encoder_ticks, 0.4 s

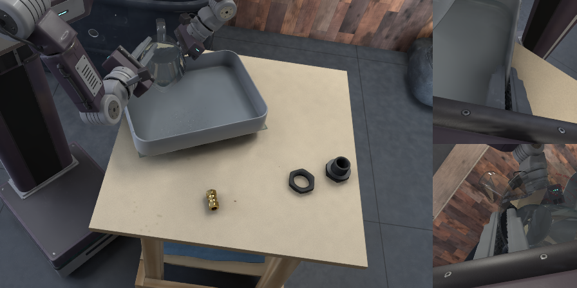R joints -30 77 81 90 82 57, 296 252 250, -46 88 -13, 76 31 -58, 9. L joints 56 84 76 10 62 -1, 225 359 51, -25 -63 -73, -90 44 -7, 4. Torso joints 895. Camera 938 -251 978, -35 47 -81, 70 70 10
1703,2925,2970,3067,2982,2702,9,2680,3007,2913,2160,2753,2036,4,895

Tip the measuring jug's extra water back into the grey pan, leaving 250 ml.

1712,2970,2923,3072,3024,2715,0,2686,3004,2917,2166,2754,2020,0,896
